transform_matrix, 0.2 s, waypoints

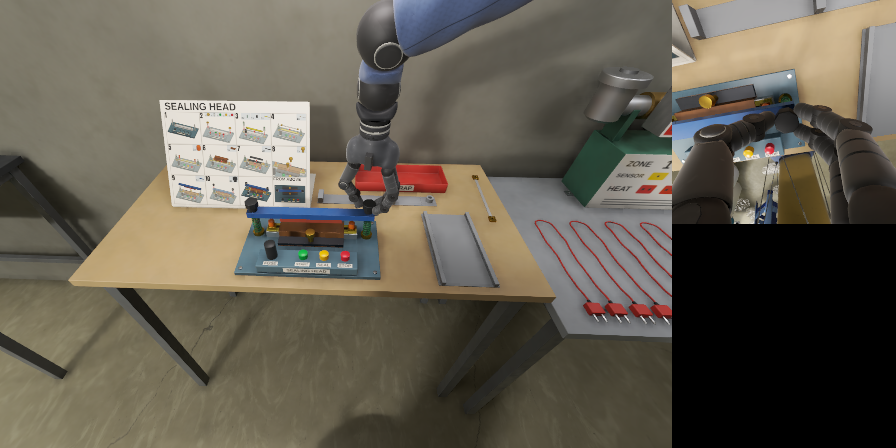R 676 -125 126, 0 0 -100, -35 -94 0, 23, tips 0 -22 176, 15 22 177, -15 24 177. Base. Head -4 43. Camera 140 -11 573, 72 -5 -69, -7 -100 0
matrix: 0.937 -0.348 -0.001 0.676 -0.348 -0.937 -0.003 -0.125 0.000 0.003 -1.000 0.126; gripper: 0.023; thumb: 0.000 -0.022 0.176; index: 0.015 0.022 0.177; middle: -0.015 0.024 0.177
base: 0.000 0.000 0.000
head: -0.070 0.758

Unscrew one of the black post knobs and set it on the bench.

matrix: 0.997 0.080 -0.005 0.670 0.080 -0.997 0.005 -0.123 -0.004 -0.006 -1.000 0.126; gripper: 0.008; thumb: 0.000 -0.011 0.172; index: 0.015 0.013 0.175; middle: -0.015 0.018 0.176
